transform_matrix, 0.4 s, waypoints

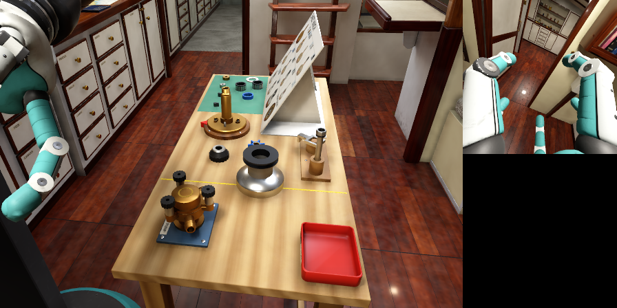R 445 -269 415, 17 -95 -25, -86 -2 -50, 127, tips 0 -73 147, 67 -22 147, 41 57 147, -41 57 147, -67 -22 147. Base. Camera 685 -391 529, -20 80 -56, 97 23 -2
matrix: -0.472 -0.865 0.172 0.445 -0.302 -0.025 -0.953 -0.269 0.828 -0.502 -0.249 0.415; gripper: 0.127; thumb: 0.000 -0.073 0.147; index: 0.067 -0.022 0.147; middle: 0.041 0.057 0.147; ring: -0.041 0.057 0.147; little: -0.067 -0.022 0.147
base: 0.000 0.000 0.000

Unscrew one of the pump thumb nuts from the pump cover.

matrix: -0.853 -0.490 0.180 0.455 -0.360 0.303 -0.882 -0.230 0.378 -0.817 -0.435 0.392; gripper: 0.104; thumb: 0.000 -0.062 0.147; index: 0.057 -0.018 0.147; middle: 0.035 0.049 0.147; ring: -0.035 0.049 0.147; little: -0.057 -0.018 0.147
